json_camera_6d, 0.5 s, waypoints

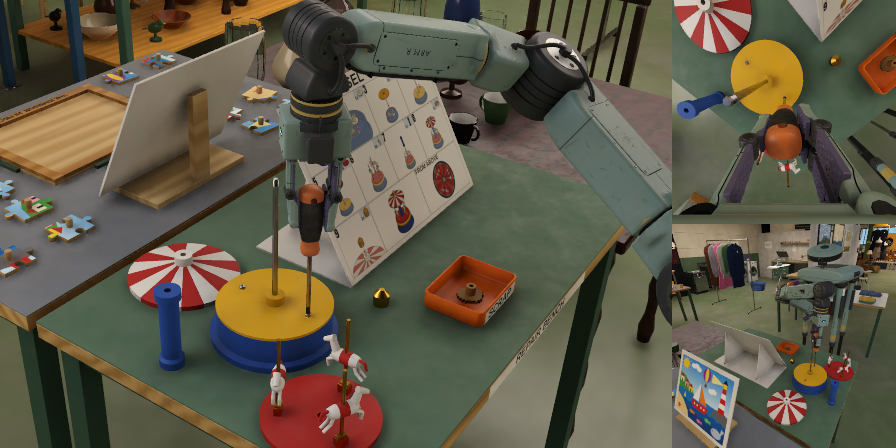R -33 -16 1192, -6 83 55, 98 -5 18, 31. Base. Camera 835, 4 -85 -52
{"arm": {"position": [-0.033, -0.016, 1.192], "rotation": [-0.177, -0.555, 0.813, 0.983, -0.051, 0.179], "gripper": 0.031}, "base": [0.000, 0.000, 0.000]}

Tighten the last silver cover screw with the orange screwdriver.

{"arm": {"position": [-0.033, -0.019, 1.190], "rotation": [0.427, -0.491, 0.759, 0.903, 0.270, -0.334], "gripper": 0.023}, "base": [0.000, 0.000, 0.000]}
